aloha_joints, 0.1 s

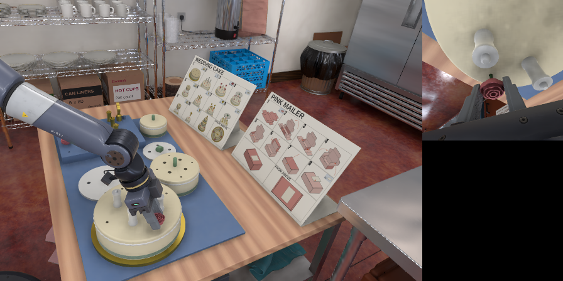R joints 30 46 71 2 43 -2, 600 -287 896, 31 -17 -94, 48 88 0, 35. Torso joints 450. Base. Camera 410 -829 1502, 44 72 -53, 88 -47 9
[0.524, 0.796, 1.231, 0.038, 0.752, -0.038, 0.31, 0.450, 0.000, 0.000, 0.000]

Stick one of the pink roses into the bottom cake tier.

[0.524, 0.814, 1.241, 0.040, 0.724, -0.040, 0.00, 0.450, 0.000, 0.000, 0.000]
